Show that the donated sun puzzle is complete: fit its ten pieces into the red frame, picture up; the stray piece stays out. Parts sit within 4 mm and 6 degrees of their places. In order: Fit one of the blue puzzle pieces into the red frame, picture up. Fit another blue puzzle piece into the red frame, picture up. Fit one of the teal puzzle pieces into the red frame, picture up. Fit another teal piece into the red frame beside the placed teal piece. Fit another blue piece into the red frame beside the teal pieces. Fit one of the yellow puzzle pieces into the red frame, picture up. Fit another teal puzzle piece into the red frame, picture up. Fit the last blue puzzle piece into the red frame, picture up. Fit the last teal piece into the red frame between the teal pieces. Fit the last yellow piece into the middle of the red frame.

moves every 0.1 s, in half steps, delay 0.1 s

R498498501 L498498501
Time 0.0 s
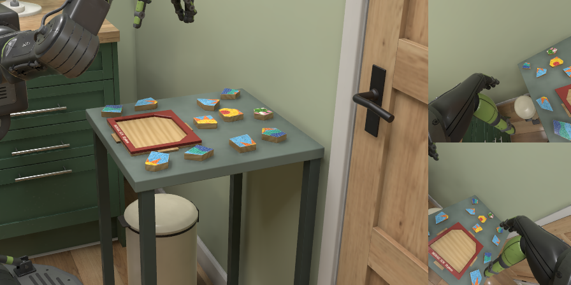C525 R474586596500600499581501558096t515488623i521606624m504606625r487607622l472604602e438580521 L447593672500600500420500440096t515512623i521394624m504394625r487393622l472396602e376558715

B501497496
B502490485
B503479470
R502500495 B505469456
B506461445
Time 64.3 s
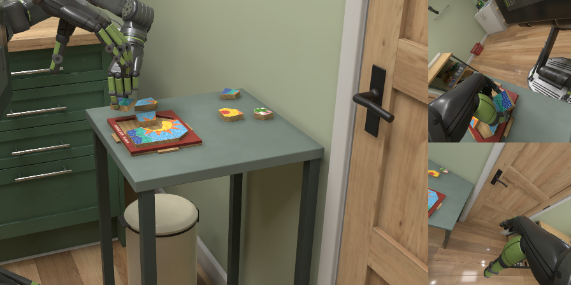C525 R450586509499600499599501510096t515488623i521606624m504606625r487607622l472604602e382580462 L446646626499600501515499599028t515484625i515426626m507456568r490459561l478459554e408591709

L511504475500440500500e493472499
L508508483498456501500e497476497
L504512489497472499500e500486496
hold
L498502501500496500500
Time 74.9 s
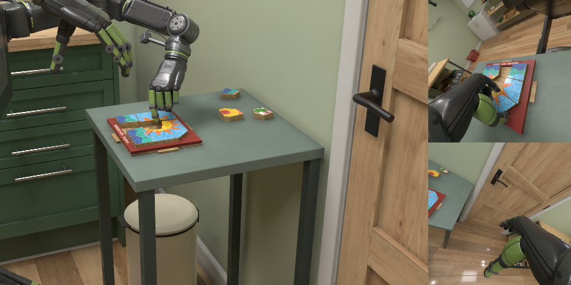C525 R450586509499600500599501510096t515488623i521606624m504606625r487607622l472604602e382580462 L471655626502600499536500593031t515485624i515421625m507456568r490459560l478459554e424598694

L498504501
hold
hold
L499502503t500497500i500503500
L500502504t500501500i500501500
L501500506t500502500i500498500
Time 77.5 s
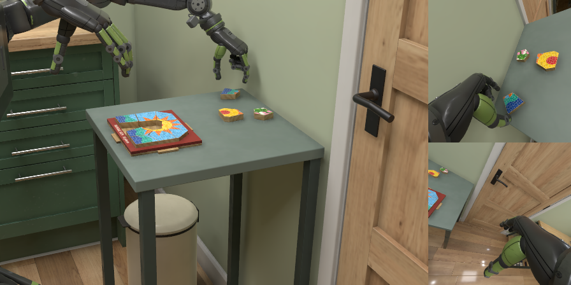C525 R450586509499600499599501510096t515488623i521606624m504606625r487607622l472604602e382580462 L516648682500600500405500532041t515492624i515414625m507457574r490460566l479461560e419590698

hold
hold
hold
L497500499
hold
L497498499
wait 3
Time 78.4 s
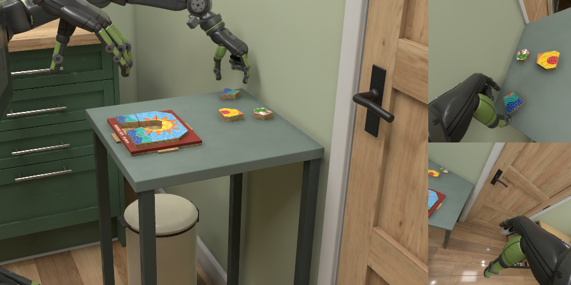C525 R450586509499600499599501510096t515488623i521606624m504606625r487607622l472604602e382580462 L516648681500600500405500532041t515492624i515414625m507457574r490460566l479461560e419590698

L493518485501500497500t500495500i500505500
L488538475499498494500
L490538483t500495500i500505500
L496524495t500496500i500505500
L498514501t500496500i500505500
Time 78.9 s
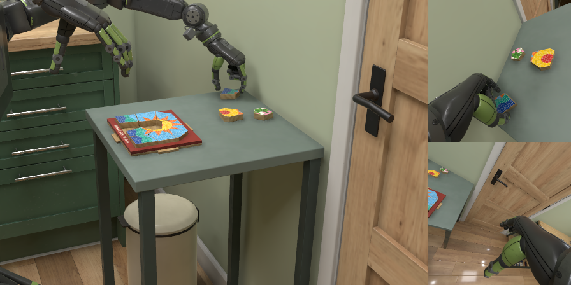C525 R450586509499600499599501510096t515488623i521606624m504606625r487607622l472604602e382580462 L515655678503600500405503531033t515487624i515420625m507457574r490460566l479461560e418591700

L498508501t500497500i500505500
Lt500497500i500505500
Lt500496500i500505500
Lt500496500i500505500
Lt500500501i500501500
Lt500496500i501505499m500500499r500500499l500500499
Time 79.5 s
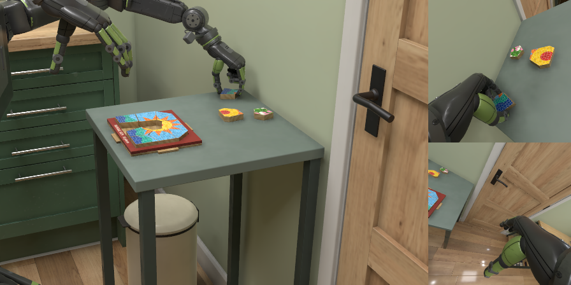C525 R450586509499600499599501510096t515488623i521606624m504606625r487607622l472604602e382580462 L515656678503600500405503531025t515482624i515427626m507457574r490460566l479461560e418592700

Lm500500497r500500497l501500497
Lt500493499i500506499
L498496501m500500497r500500497l501500497
L498482501m500500497l500499498
L497466497m500500497r500499498
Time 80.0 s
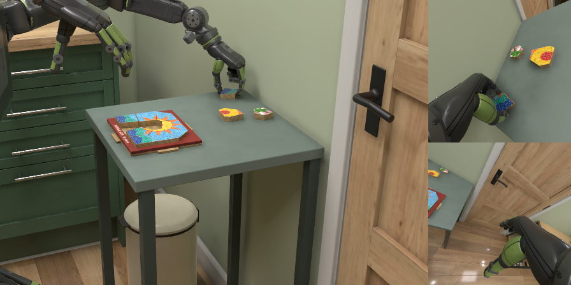C525 R450586509499600499599501510096t515488623i521606624m504606625r487607622l472604602e382580462 L515656678503600500405503531024t515482625i515428625m507456571r490460563l479461556e419592700

L484456483500496500500e488464503
L467456467500492500500
L442466441501484502500e467452515
L420482418501478502500e465470520
L413490406500474500500i501506499m500500499r499499499l500499499e472476515
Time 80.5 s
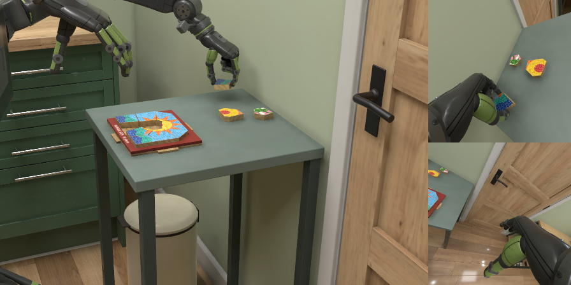C525 R450586509499600499599501510096t515488623i521606624m504606625r487607622l472604602e382580462 L508647671502600500403502525024t515482625i514428625m507456568r491459561l479460555e414583702

L412494404498474501500
L412496404498474501500
L411498402499474503500
L411498402499474503500
L411500402499472503500e535466447
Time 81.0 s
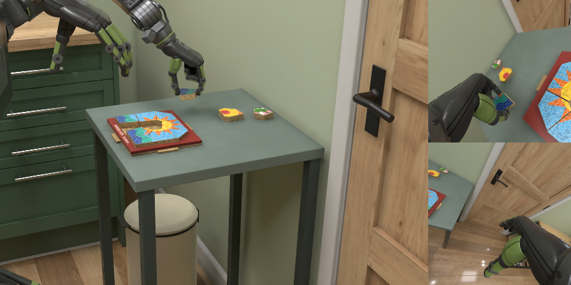C525 R450586509499600499599501510096t515488623i521606624m504606625r487607622l472604602e382580462 L485646644502600501400502502024t515482625i515428625m507456567r490458560l478459554e411576701

L412500404499472503500e541462431
L413500406499474503500e545466420
L415502411499476503500e545472411
L423504419499478503500e542476406
L444508440498484501500
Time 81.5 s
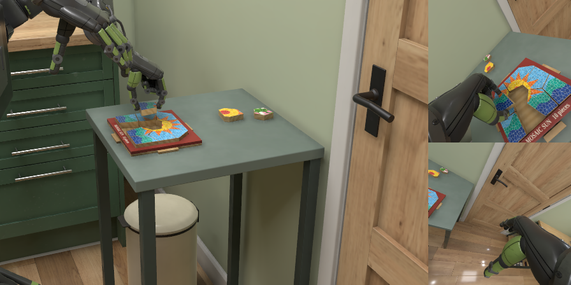C525 R450586509499600499599501510096t515488623i521606624m504606625r487607622l472604602e382580462 L461646618501600501402501478024t515482625i515428625m507456567r490458560l478459554e421567682

L464512464498490501500
L483510486
L495504498499498503500
hold
hold
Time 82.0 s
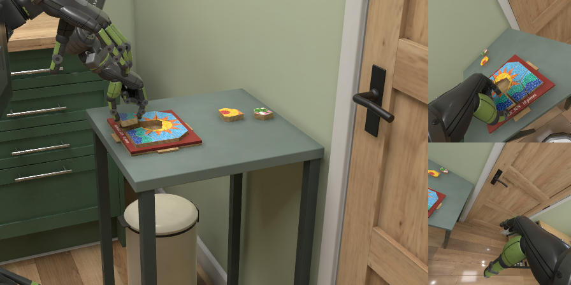C525 R450586509499600500599501510096t515488623i521606624m504606625r487607622l472604602e382580462 L452649609500600500405500469024t515482625i515428625m507456567r490458560l478459554e427566670

hold
hold
hold
L502498504
hold
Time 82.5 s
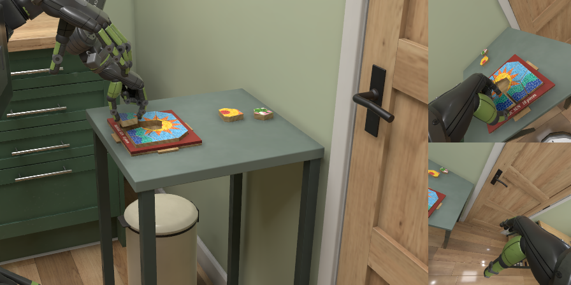C525 R450586509499600500599501510096t515488623i521606624m504606625r487607622l472604602e382580462 L452649609500600500405500469024t515482625i515428625m507456567r490458560l478459554e427566670

hold
hold
L497506499501500497500
L497512497
L497514499
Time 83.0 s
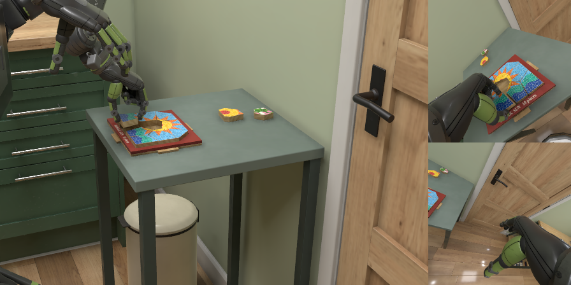C525 R450586509499600499599501510096t515488623i521606624m504606625r487607622l472604602e382580462 L452650609501600501405501469024t515482625i515428625m507456567r490458560l478459554e427566670

L501514502
L502510504
L504506505500498500500
L506502504
L506500504
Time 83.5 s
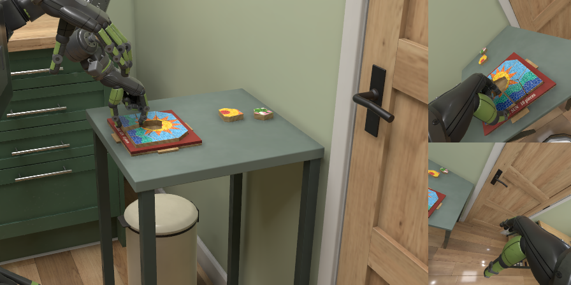C525 R450586509499600500599501510096t515488623i521606624m504606625r487607622l472604602e382580462 L453653609501600501405501468024t515482625i515428625m507456567r490458560l478459554e428568669

L502502504
L499504503
L498506501
L498506501
L498506501
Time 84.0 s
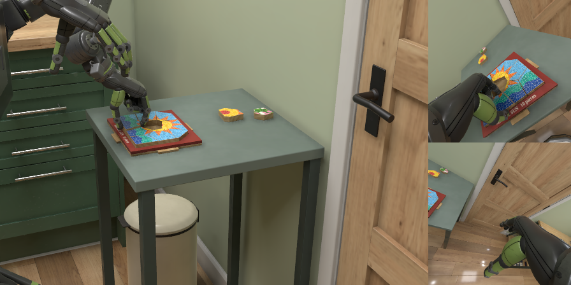C525 R450586509499600500599501510096t515488623i521606624m504606625r487607622l472604602e382580462 L454654609501600501405501468024t515482625i515428625m507456567r490458560l478459554e429569669

L499506503
hold
hold
hold
L498502501t500497500i500503500
L496502500t500499500i500500501
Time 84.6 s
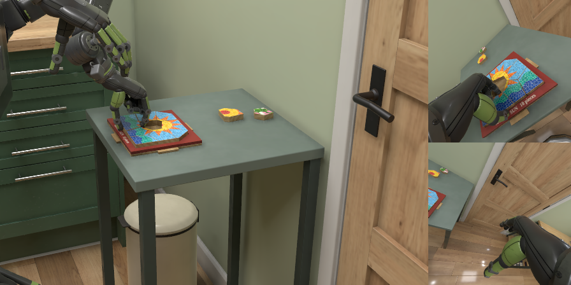C525 R450586509499600500599501510096t515488623i521606624m504606625r487607622l472604602e382580462 L454655609501600500405501468024t515482625i515428625m507456567r490458560l478459554e429570669

L496500500t500502500i500498500
L494498501t500505500i500497499
L496490502t500512500i500490499m500500502r500500502l500501501
L504480505t501517499i501482499m500500504l500500502
L519464513t501510500i501487500m500500505r500500503l500500502e483478515
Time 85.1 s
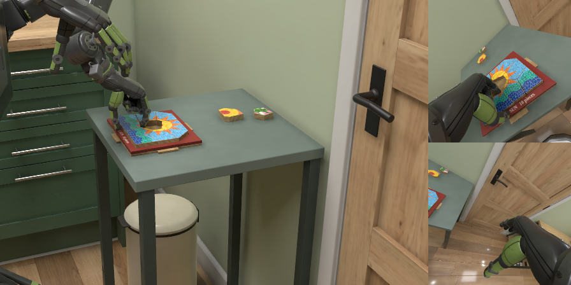C525 R450586509499600500599501510096t515488623i521606624m504606625r487607622l472604602e382580462 L453654609501600501405501468032t514487625i514422625m507456567r490459560l478459554e429569669

L535454523i500495500m500500504l500500502
L561460536500498500500m500500503r500500502
L584472547t500499500r500500502l500500501
L594488556500498500500l501500501e490514535
L597496559r500501501e495518527
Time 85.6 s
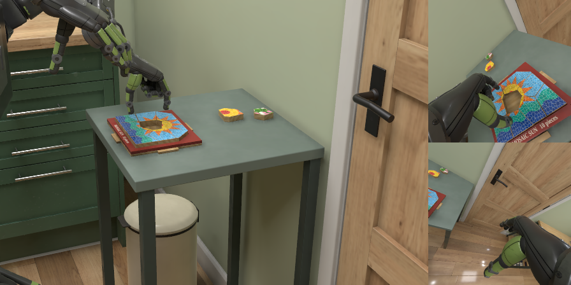C525 R450586509499600500599501510096t515488623i521606624m504606625r487607622l472604602e382580462 L467645616501600501405501468048t515497625i515410625m507457574r490459564l478460557e424567677

L598498556500496500500r500501501e502522519
L598498556l500501501e508524512
L597498557499498498500e511524504
L597500557499498498500e513526499
L593504554499496498500l501500501e518530492
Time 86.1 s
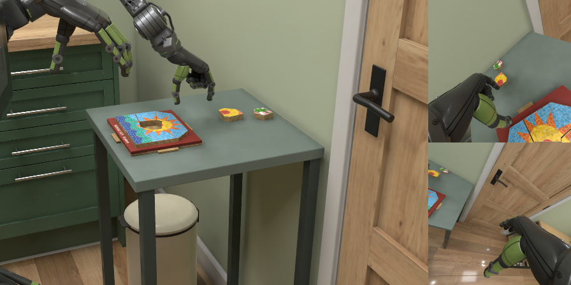C525 R450586509499600500599501510096t515488623i521606624m504606625r487607622l472604602e382580462 L494644631500600501406500466047t515496624i515410625m507457574r490460566l478460559e425573682

L584508547e520532486
L560512534499498498500e518528487
L536514521e513522490
L516508510
hold
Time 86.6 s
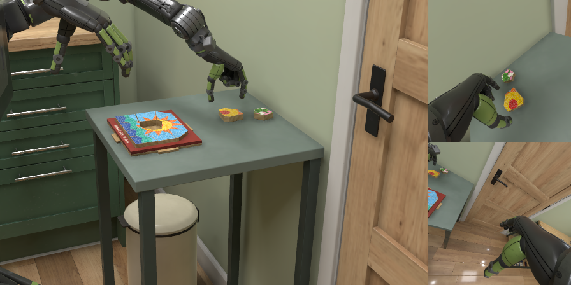C525 R450586509499600499599501510096t515488623i521606624m504606625r487607622l472604602e382580462 L513647642500600500407500464047t515496624i515410625m507457574r490460566l479460559e429580679

L497498499
hold
hold
hold
hold
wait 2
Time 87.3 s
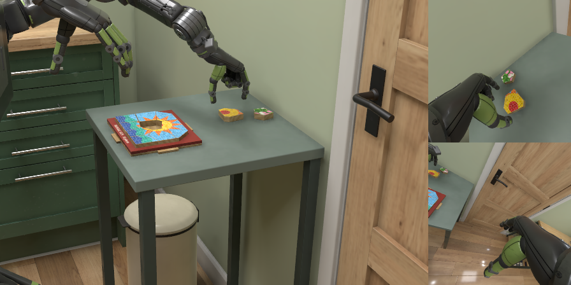C525 R450586509499600500599501510096t515488623i521606624m504606625r487607622l472604602e382580462 L514648642500600500407501464047t515496624i515410625m507457574r490460566l479460559e430581679

L503518488t499495500i500506500
L509536476501500497500
L507536481t500496500i500506500
L502524495t500496500i500506500
L499514503i500506500
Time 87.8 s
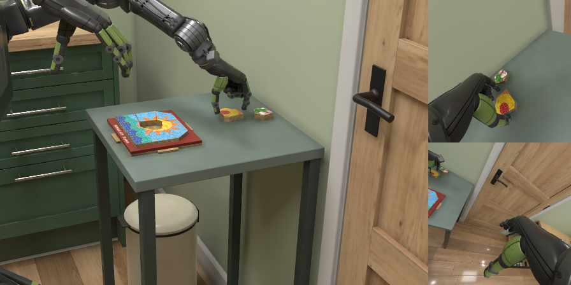C525 R450587509499600500599501510096t515488623i521606624m504606625r487607622l472604602e382580462 L515654639501600501407502464039t515491624i515417625m507457574r490460566l479460559e432584676

L497508503t500496500i500505500
Lt500496500i500505500
Li500505500
Lt500496500i500505500
Lt501497500i501503500
Lt501495500i501504500m500500497r500500498l500500498
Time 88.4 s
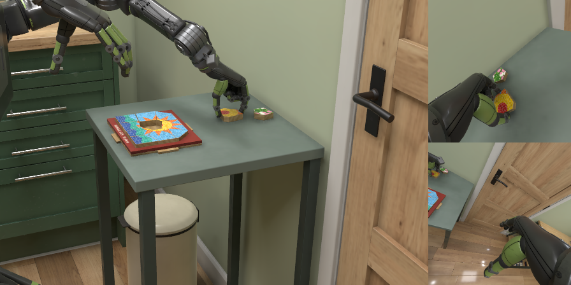C525 R450586509499600500599501510096t515488623i521606624m504606625r487607622l472604602e382580462 L515656639502600501407502464031t515487625i515424625m507457574r490460566l479460559e433585676

Lt501494499i501505499r500500497
Lt500494499m500500497r500500497l500500497
L498496501i500506499m500500497r500500497
L498482501l500500498
L496464502500502500500
L491456500500512500500m500500498r500499498l500499498e489474509
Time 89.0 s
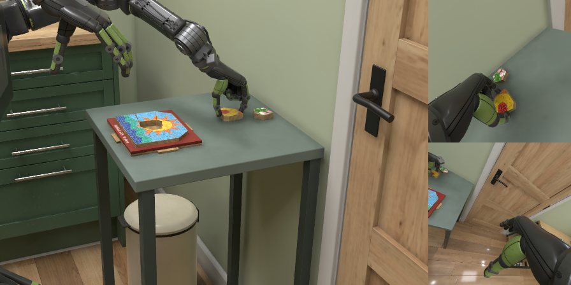C525 R450586509499600500599501510096t515488623i521606624m504606625r487607622l472604602e382580462 L515655639501600501407502464030t515486624i515425625m507457569r490460562l479460556e432585676

L484456494500524500500
L475468489500544500500
L466484485500562500500
L462494484500570500500
L461498483500572500500e478514543
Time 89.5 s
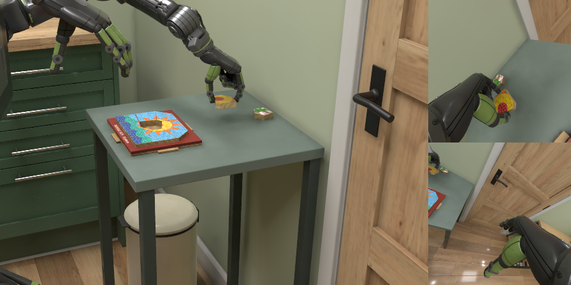C525 R450586509499600500599501510096t515488623i521606624m504606625r487607622l472604602e382580462 L510647636501600501400501494030t515486624i515425625m507457567r490459560l478459554e427581684

L461498483501572502500e480518538
L461496483501572502500e485528534
L461496483500574500500e492536526
L461498483500574500500e494540520
L462498484500574500500e501542511
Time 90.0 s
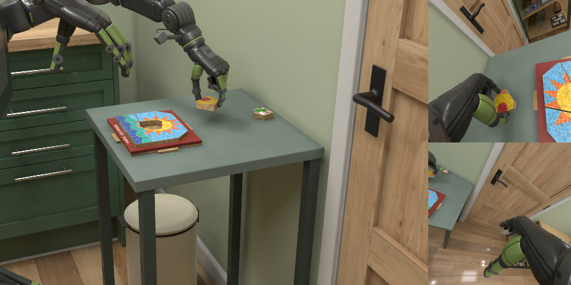C525 R450586509499600500599501510096t515488623i521606624m504606625r487607622l472604602e382580462 L500646631501600501418500558030t515486624i515425625m507457567r490459560l478459554e423587694

L462498484500574500500e510536498
L461498483501572502500
L460498481500572500500
L461498483500574500500
L461498483500574500500
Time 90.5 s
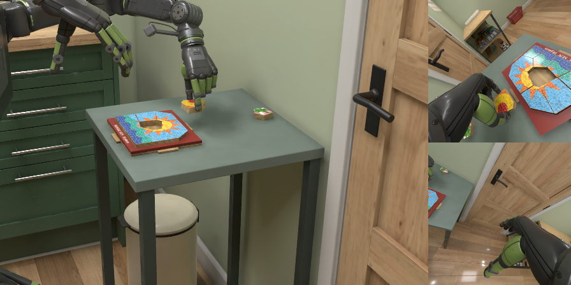C525 R450586509499600500599501510096t515488623i521606624m504606625r487607622l472604602e382580462 L490646626501600501472499596030t515486624i515425625m507457567r490459560l478459554e425597693

L461498483500572500500e528508461
L461500483501572502500e526504457
L461498483503572501500e528502452
L463498482500572500500e528502450
L462500484500572500500e524502452
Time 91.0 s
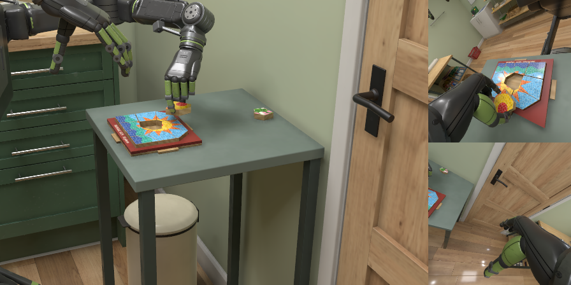C525 R450586509499600499599501510096t515488623i521606624m504606625r487607622l472604602e382580462 L480646620500600501539499592030t515486624i515425625m507457567r490459560l478459554e431600683

L461498483500572500500e521498451
L461498483500572500500
L461498483501570502500
L464500484501568502500
L468504484500562500500e512498459
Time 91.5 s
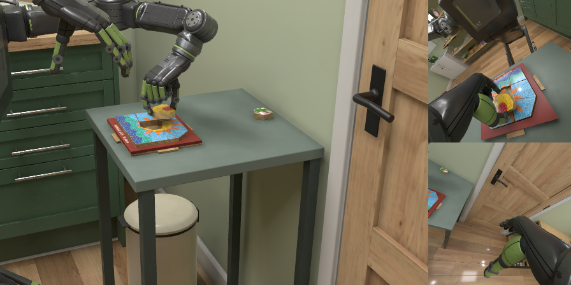C525 R450586509499600499599501510096t515488623i521606624m504606625r487607622l472604602e382580462 L470646615500600501588500547030t515486624i515425625m507457567r490459560l478459554e437600670

L475510489500546500500e508486470
L484512494500528500500e504482480
L490508498500512500500
hold
hold
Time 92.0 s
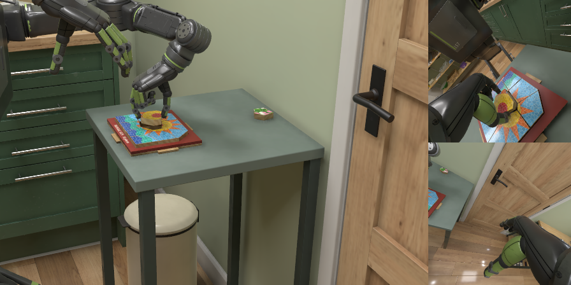C525 R450586509499600500599501510096t515488623i521606624m504606625r487607622l472604602e382580462 L465649612500600501599500512030t515486624i515425625m507457567r490459560l478459554e438598664

hold
L499504503499500503500
L499508503500500504500
L498508501
L498506501
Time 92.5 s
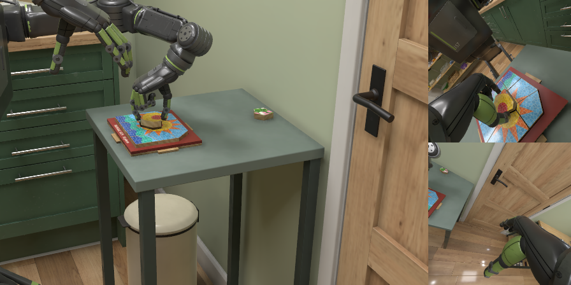C525 R450586509499600499599501510096t515488623i521606624m504606625r487607622l472604602e382580462 L464650612498600501599502511030t515486624i515425625m507457567r490459560l478459554e439599663

L498506501
L499506503
L499504503
hold
L498498501
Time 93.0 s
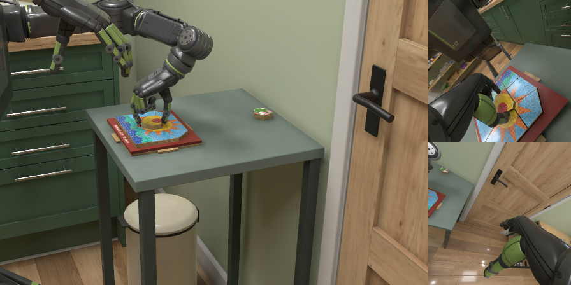C525 R450586509499600500599501510096t515488623i521606624m504606625r487607622l472604602e382580462 L465652612498600501599502512030t515486624i515425625m507457567r490459560l478459554e439600663

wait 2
L496498502
L496500500
L497502499497500499500
L498502501
Lt498494500i501506500
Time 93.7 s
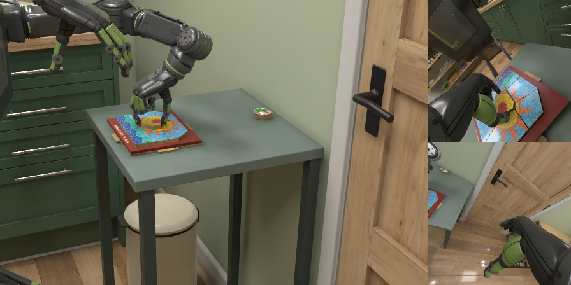C525 R450586509499600500599501510096t515488623i521606624m504606625r487607622l472604602e382580462 L464653612498600500599502512030t515486624i515425625m507457567r490459560l478459554e439600663

hold
hold
hold
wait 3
Lt500497500i501504500
L498500501t500499500i500501500
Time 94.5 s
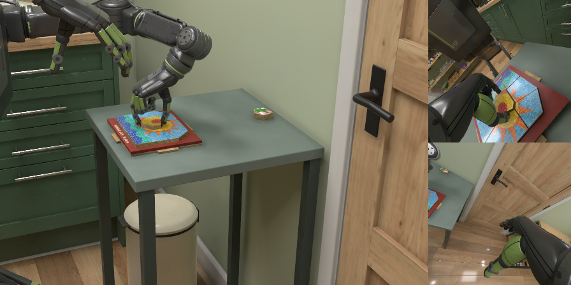C525 R450586509499600500599501510096t515488623i521606624m504606625r487607622l472604602e382580462 L464653612499600500599501512030t515486624i515425626m507457567r490459560l478459554e439600664

L498498501t500502500i500499500
L498496501t500504500i500497500
L498490501t500507500i500492500m500500501r500500501l500500501
L496480502t500507500i500490500m500500504r500500502l500501502
L496468502t500503500m500500505r500501504l501502503
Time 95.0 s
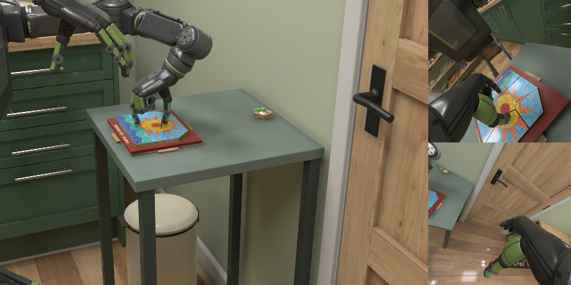C525 R450586509499600500599501510096t515488623i521606624m504606625r487607622l472604602e382580462 L465652612498600500599502512037t515490624i515420626m507457567r490459560l478459554e439600663

L497456499m500500505r500501504l501501503
L502436479l501501502e503462472
L503420459500502500500r500500502l500500502
L502422453m499500501
L501432460r500500501e498454448
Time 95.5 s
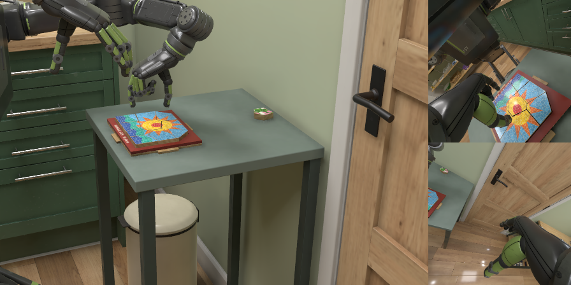C525 R450586509499600499599501510096t515488623i521606624m504606625r487607622l472604602e382580462 L465638607498600500599502511043t515493624i515413626m507457573r490460565l479461558e439593658

L502448471m500500501e492448455
L500462480e494458463
L498480490e495478480
L497494499500500500500
L499500503
